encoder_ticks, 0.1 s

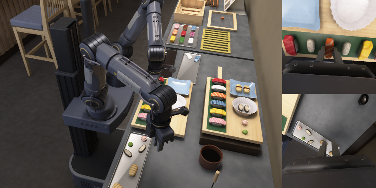R joints -5 14 -36 76 -9 82 -70, 412 -461 1031, 1 0 -100, 64 -77 0, 16. L joints -22 32 34 109 -33 65 73, 311 -34 923, 1 1 -100, -1 -100 -1, 25. Torso joints 435. Base. Camera 477 -1025 1753, -17 74 -65, 97 25 2
1995,2203,1637,2917,1945,2982,1256,16,1798,2413,2432,3287,1678,2791,2877,25,435,0,0,2048

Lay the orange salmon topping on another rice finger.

1995,2203,1637,2917,1945,2982,1256,16,1796,2419,2426,3292,1673,2782,2883,37,435,0,0,2048
